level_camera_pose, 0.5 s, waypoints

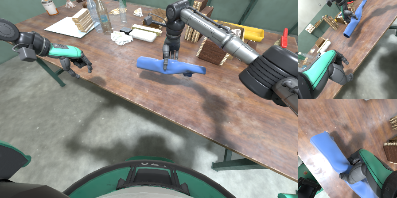R 80 373 437, -5 82 -57, 7 57 82, 28, tips 20 18 125, 19 63 127, 4 58 127, -13 55 122, -28 52 109. L -277 332 352, 0 100 -1, -76 0 -65, 20, tips 15 -22 124, 16 -72 125, 6 -43 74, -10 -41 66, -21 -39 60. Base. Head 4 52. Camera 526, 0 83 55, 100 1 0
R520593359495582443507557582028t500500500i500500500m500500500r500500500l500500500 L431583338500600499424500435020t500500500i500500500m500500500r500500500l500500500 B500500500 E500500

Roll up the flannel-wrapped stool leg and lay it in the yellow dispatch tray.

R520593359495582443507557582013t498535490i501478492m500488494r501495498l501500499 Ll501500499 B501521516
